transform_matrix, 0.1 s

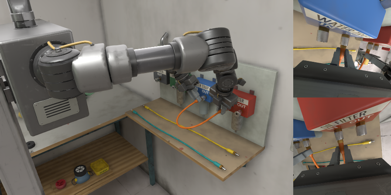R 689 -229 177, 27 27 -92, 5 -96 -27, 14. L 691 -84 175, 30 -44 -84, 3 -88 48, 14. Camera -72 -828 720, 48 76 -44, 82 -57 -7
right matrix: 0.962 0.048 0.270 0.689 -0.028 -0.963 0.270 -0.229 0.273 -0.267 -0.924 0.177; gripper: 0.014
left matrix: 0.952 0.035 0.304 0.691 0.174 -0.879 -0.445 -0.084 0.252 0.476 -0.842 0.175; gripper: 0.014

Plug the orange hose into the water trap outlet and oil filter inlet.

right matrix: 0.957 0.048 0.286 0.691 -0.033 -0.961 0.274 -0.229 0.289 -0.272 -0.918 0.178; gripper: 0.000
left matrix: 0.949 0.035 0.313 0.685 0.179 -0.878 -0.444 -0.085 0.259 0.478 -0.839 0.173; gripper: 0.000
